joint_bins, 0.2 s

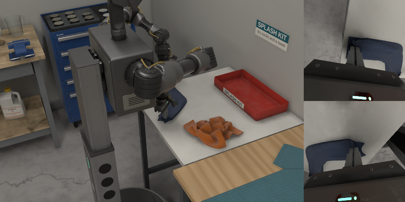R joints 83 -22 -121 115 -68 -29 98, 274 65 871, 16 12 -98, -78 -60 -20, 2. L joints 87 60 -121 108 -50 -4 -43, 424 378 870, 1 -19 -98, 3 -98 20, 2. Torso joints 818. Base. Camera -326 -1337 1990, 29 78 -56, 92 -38 -5

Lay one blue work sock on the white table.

122 128 130 126 122 125 129 1 125 131 127 128 133 128 123 0 127 128 128 128
